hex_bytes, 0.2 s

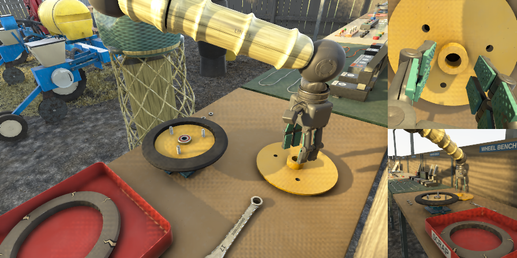R 253 389 462, 0 100 0, -29 0 96, 52. Base. Camera 462, -4 55 83, 100 7 0

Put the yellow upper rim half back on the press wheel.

7FB8078FC8007FF81D892800800800
